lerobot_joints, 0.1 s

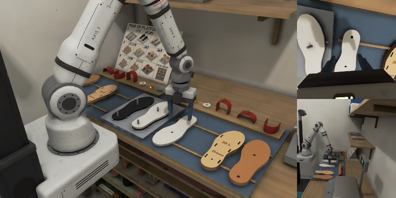R joints 23 28 126 0 26 145, 446 -165 830, 0 0 -100, 21 -98 0, 69. Torso joints 465. Base. Camera -320 -633 1390, 68 56 -48, 62 -78 -3
{"j1.pos": 23.2, "j2.pos": 28.4, "j3.pos": 125.6, "j4.pos": 0.1, "j5.pos": 25.8, "j6.pos": 144.8, "grip.pos": 63, "t1.pos": 465.2, "forward.pos": 0.0, "left.pos": 0.0, "turn_left.pos": 0.0}

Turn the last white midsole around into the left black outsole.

{"j1.pos": 24.0, "j2.pos": 28.9, "j3.pos": 124.4, "j4.pos": 0.0, "j5.pos": 26.5, "j6.pos": 154.7, "grip.pos": 63, "t1.pos": 465.2, "forward.pos": 0.0, "left.pos": 0.0, "turn_left.pos": 0.0}
